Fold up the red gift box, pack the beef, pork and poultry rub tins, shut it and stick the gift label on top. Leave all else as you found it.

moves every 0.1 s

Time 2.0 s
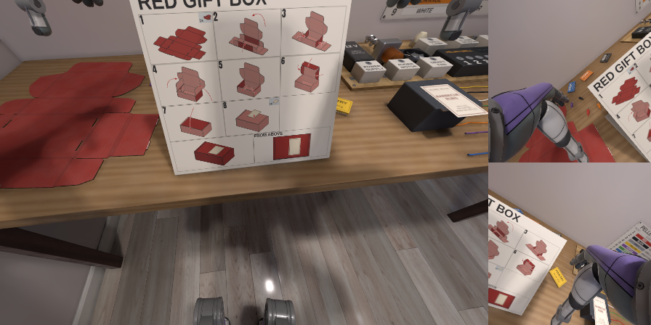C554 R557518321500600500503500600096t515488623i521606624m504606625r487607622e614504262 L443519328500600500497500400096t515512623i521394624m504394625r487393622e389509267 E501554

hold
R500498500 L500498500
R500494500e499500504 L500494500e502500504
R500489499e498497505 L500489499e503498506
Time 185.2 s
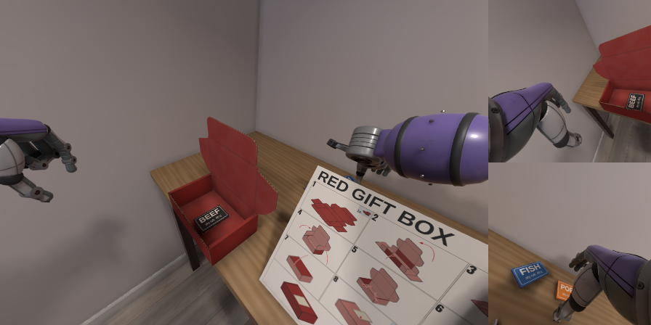C534 R601591361518598511581479555087t515496625i521598625m504597625r488598622e599522277 L425547308499599514508514401029t515484625i515422626m506457574r490460566e378514220 E506534

R551525496495486508500
R548525495494486509500
R543526495493487509500
R527517497496492505500
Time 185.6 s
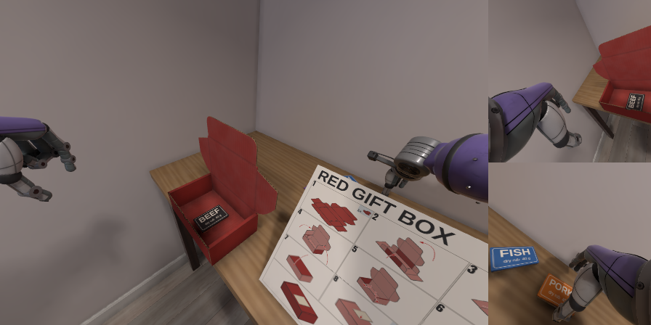C534 R620602358504600504570494571087t515496625i521598625m504597625r488598622e609529268 L425546308499599514508514401029t515484625i515422626m506457574r490460566e378514220 E506534

R510506499499497502500
hold
hold
R500515500500499500500t500502500i500498500m500497500r500498500
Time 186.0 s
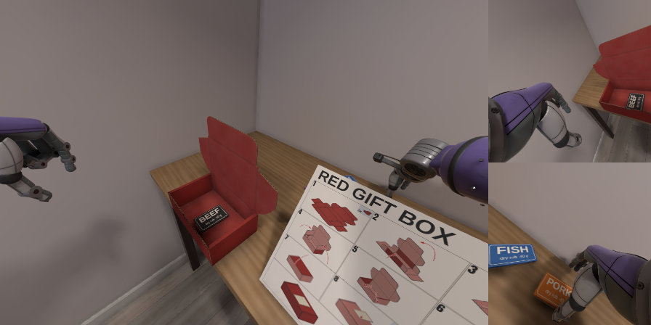C534 R620602358504600504569495572087t515496625i521598625m504597625r488598622e610531267 L425547308499599514508514401029t515484625i515422626m506457574r490460566e378514220 E506534

R501529499500498500500t500508500i500492500m500492500r500492500e496510506
R501529499t500511500i500489500m500488500r500489500
R500518500t500511500i500489500m500488500r500489500
R500509500t500510500i500489500m500488500r500489500
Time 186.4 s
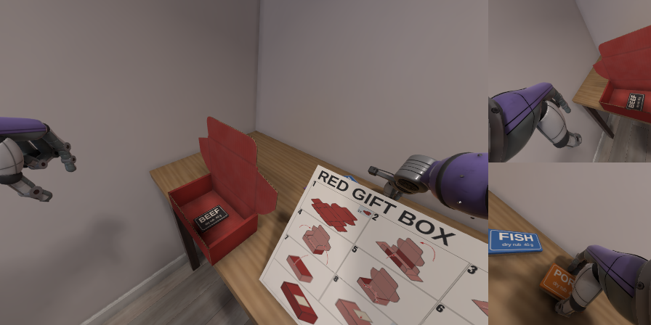C534 R620613358504600504568495573062t515508625i521586626m504584625r488586622e608535269 L425547308499599514508514401029t515484625i515422626m506457574r490460566e378514220 E506534

R500503500t500510500i500489500m500490500r500489500
Rt500509500i500496500m500495500r500495500
Rt500499500m499500500r500495500
Rt500515498i500493499m500496499r500498499
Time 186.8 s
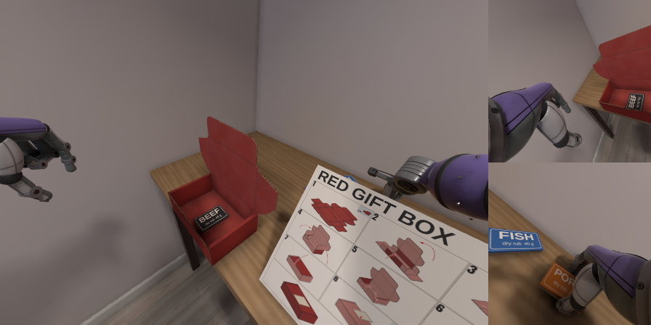C534 R620613358504600504568495573055t516510625i521580626m504580626r487579622e608535269 L425547308499599514508514401029t515484625i515422626m506457574r490460566e378514220 E506534

Rt501531494i500483497m500491498r500496499
Rt503543488i500477495m500487497r500494499
hold
R500498500t502542487i499475494m501485496
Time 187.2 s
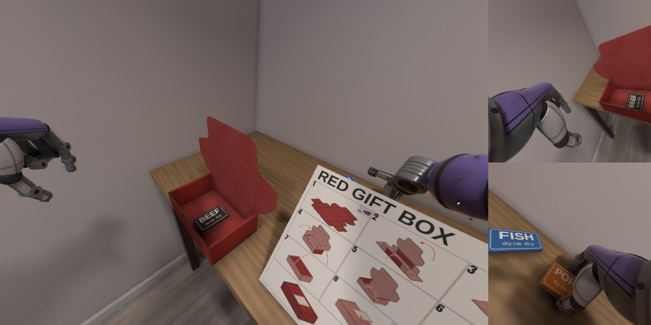C534 R620613358504600504568495573051t517513625i521579625m504579625r487578622e608535269 L425547308499599514508514401029t515484625i515422626m506457574r490460566e378514220 E506534

R500488500t501539489i499476495
R500477500500499500500t500535491i500478496m501487497r501495499
R496467498502495499500t499530493i500481497m500489498r501496500
R492461496504491497500t499525495i500485498m500491498r501497500
